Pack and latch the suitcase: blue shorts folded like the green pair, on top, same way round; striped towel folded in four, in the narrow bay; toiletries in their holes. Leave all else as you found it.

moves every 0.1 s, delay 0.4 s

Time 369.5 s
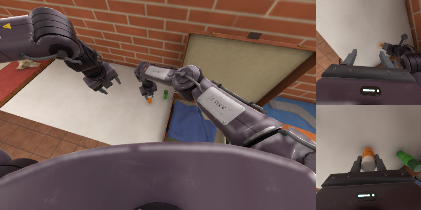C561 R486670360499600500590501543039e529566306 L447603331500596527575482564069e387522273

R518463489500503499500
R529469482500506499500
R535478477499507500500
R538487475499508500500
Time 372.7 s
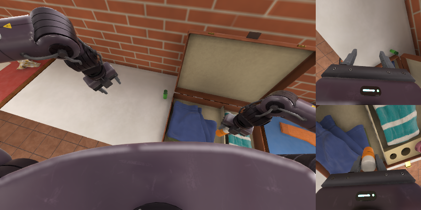C561 R597646287500600500578500437039e632551224 L447603332500596527575483564069e386523274

R528502468500515500500e481497464
R527502468500515500500e480497469
R524502470500514500500e484495476
R521502474500512500500e489486486
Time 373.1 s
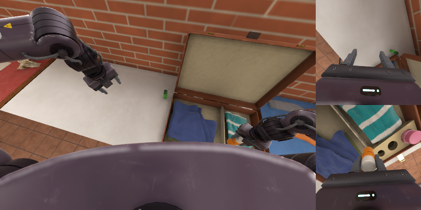C561 R611647273500600500561500421039e625549205 L447603332500596527575483564069e387523274

R515501480500509499500e493485492
R511500486500506499500e495493495
R505500492500503500500
hold
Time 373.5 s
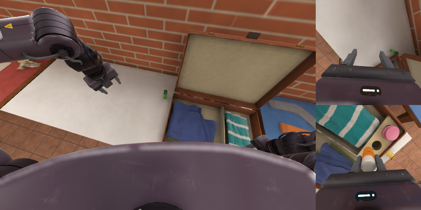C561 R622648260500600500543500409039e617545194 L447603332500596527575483564069e387523274

hold
hold
R499502499
R499505499
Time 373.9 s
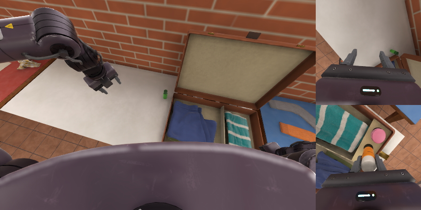C561 R627649255500600500536500407039e615543192 L447603332500596527575483564069e387523274

R499509500
R499512499
R499512499
R499509499
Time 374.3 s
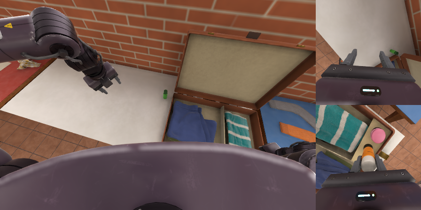C561 R627650255500600500536500407039e616544192 L447603332500596527575483564069e387523274

R499506499
R499504499
R499502499
hold
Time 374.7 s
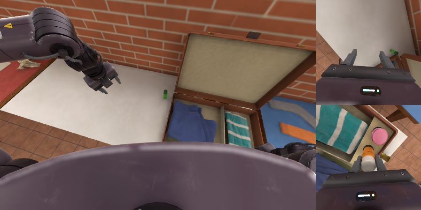C561 R627655256500600500536500407039e617545194 L447603332500596527575483564069e387523274

hold
hold
R499500499
R499502499e501506500
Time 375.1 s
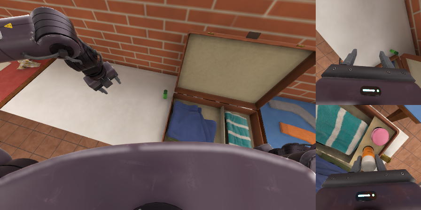C561 R627657255500600500536500407039e618545195 L447603332500596527575483564069e387523274

R499504499e501504501
R500504499e502503502
R500505499
R499504499
R499504499
R499504499
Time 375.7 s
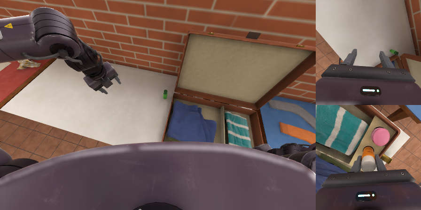C561 R627659255500600500536500407039e618546195 L447603332500596527575483564069e387523274

R499504499
R499504499
R499504499
R499504500
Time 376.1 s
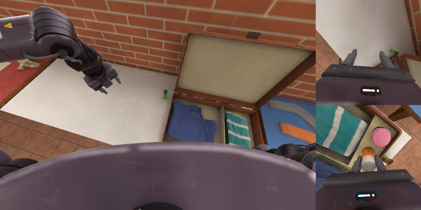C561 R627661255500600500536500407039e619547196 L447602332500596527575483564069e387523274

R499504500
R499504499
R499505498
R499505499
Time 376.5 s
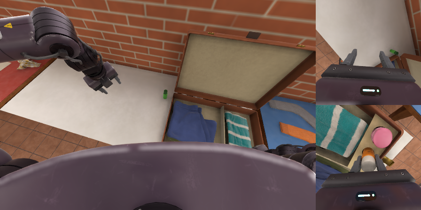C561 R627664255500600500536500407039e619548197 L447602332500596527575483564069e387523274

R500504499
R499504499
R499504499
R499504500
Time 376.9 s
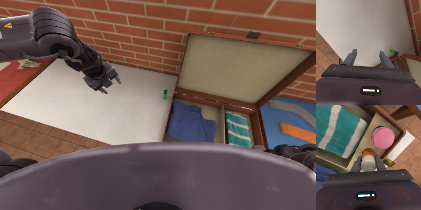C561 R626666255500600500536500407039e620548198 L447603332500596527575483564069e387523274

R499499499
hold
hold
hold
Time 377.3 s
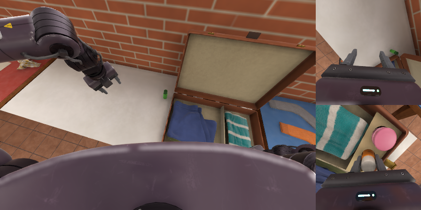C561 R627668255500600500536500407039e621549200 L447603332500596527575483564069e387523274

hold
hold
R499499499500500500510
hold
hold
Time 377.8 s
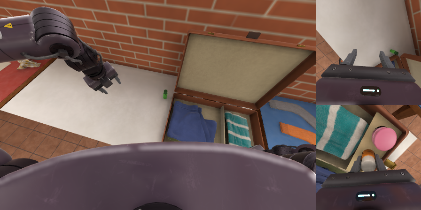C561 R627668255500600500536500407039e621549200 L447603332500596527575483564069e387523274

hold
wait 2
R500486499
R500472499
R499464498e489490485
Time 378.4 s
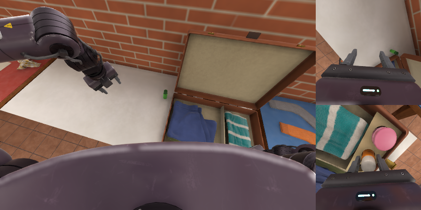C561 R626668255500600500536500407049e621549200 L447602332500596527575483564069e387523274

R497463500
R486471512500497500500
R475482523500492500500
R468491531500490500500
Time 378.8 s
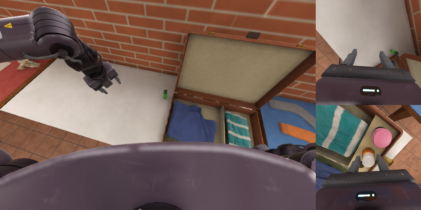C561 R627658255500600500536500407049e618546195 L447603332500596527575483564069e386523274

R465495533500490500500e520509531
R464496533500490500500e521512537
R464496531500490500503
R465497531500491500500
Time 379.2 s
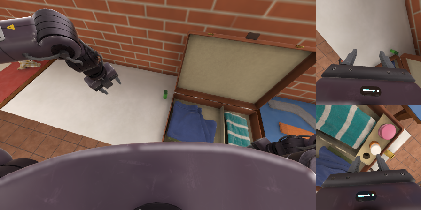C561 R618650264500600500544500410049e621545200 L447603332500596527575483564069e387523275

R464498531500491500500
R464498531501490500500
R464498530501490500500
R463498530500490501500
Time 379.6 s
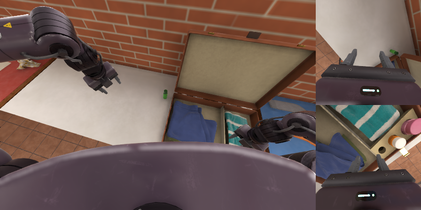C561 R602648279500600500557500418049e630548218 L447602332500596527575483564069e387522274

R463498530500490501500
R463498530500491500500
R463499529500491500500e485500562
R463499529501491500500
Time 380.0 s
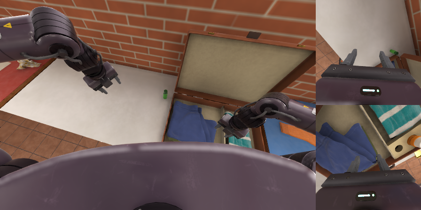C561 R588647290500600500567500426052e633549236 L447602332500596527575483564069e387522274

R463499528501491500500
R461500527500492500500
R459500527500492500500
R458501526500492500500
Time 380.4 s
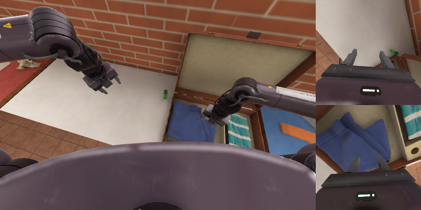C561 R570647306500600500578500438052e628550269 L447602332500596527575483564069e387522273

R458502526500493500500
R458503526500493501500
R459503526501493501500e460502532
R461503525501493500500e458501529
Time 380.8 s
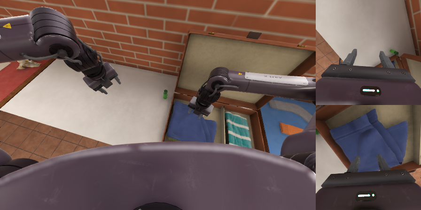C561 R555648316500600500585500447052e618551285 L447603331500596527575483564069e387522273

R462503526501492500500e458502525
R464504527500492501500
R468505529500493500500
R471505531501494500500
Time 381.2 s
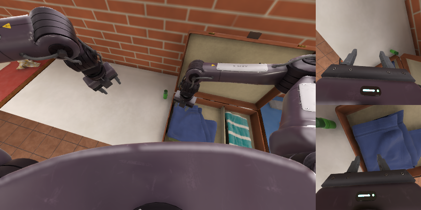C561 R535650330500600500590500457052e598553304 L447603331500596527575483564069e387522273

R475505533501495500500
R483506538501497500500
R492506541500498501500
R502505539
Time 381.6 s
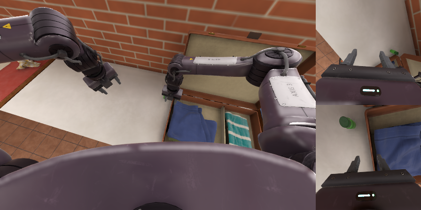C561 R521652341500600499594499467052e585554310 L447603331500596527575483564069e387522273

R508504534
R510502526
R508500517
R505500508
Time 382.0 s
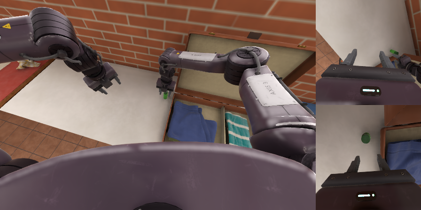C562 R515655360500600499596500471052e566556314 L447603331500596527575482564069e387522273

hold
hold
hold
hold
